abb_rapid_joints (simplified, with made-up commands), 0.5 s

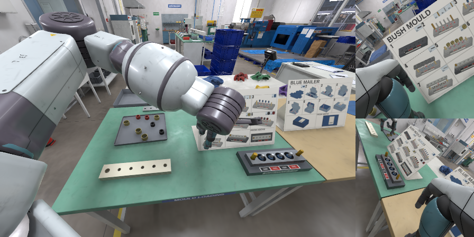R joints 113 63 -74 58 118 -88 -74, 777 -586 1033, 0 1 -100, 35 94 1, 45, tips 21 13 153, 21 103 155, 9 54 93. L joints 138 37 -108 136 66 -96 127, 569 79 995, 0 -1 -100, -87 -49 1, 34, tips 21 -20 153, 22 -95 154, 8 -54 93. Torso joints 412. Base. Head 26 39. Camera 221 37 1374, 70 33 -64, 43 -90 0
T_ROB_R: MoveAbsJ [113.5,63.0,-73.8,57.8,118.0,-88.0,-73.7], v10, fine, tool0;
T_ROB_R: g_MoveTo 44.9;
T_ROB_R: Set_thumb [21.4,13.1,153.2];
T_ROB_R: Set_index [21.2,103.0,154.7];
T_ROB_R: Set_middle [8.6,53.9,92.8];
T_ROB_L: MoveAbsJ [137.5,37.2,-108.1,135.7,65.6,-96.5,127.4], v10, fine, tool0;
T_ROB_L: g_MoveTo 34.0;
T_ROB_L: Set_thumb [21.4,-20.3,153.3];
T_ROB_L: Set_index [21.7,-95.2,154.4];
T_ROB_L: Set_middle [8.4,-54.2,93.1];
Set_torso [412.4];
Set_base [0.0,0.0,0.0];
Set_head [25.6,39.5];

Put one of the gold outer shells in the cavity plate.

T_ROB_R: MoveAbsJ [112.9,62.9,-74.0,57.8,118.1,-87.6,-73.9], v10, fine, tool0;
T_ROB_R: g_MoveTo 45.3;
T_ROB_R: Set_thumb [21.3,12.9,153.2];
T_ROB_R: Set_index [21.2,102.6,154.7];
T_ROB_R: Set_middle [8.6,53.9,92.9];
T_ROB_L: MoveAbsJ [135.9,56.0,-112.4,138.6,56.0,-91.3,114.3], v300, fine, tool0;
T_ROB_L: g_MoveTo 34.1;
T_ROB_L: Set_thumb [21.5,-20.0,153.4];
T_ROB_L: Set_index [21.7,-95.5,154.4];
T_ROB_L: Set_middle [8.3,-54.2,93.3];
Set_torso [417.2];
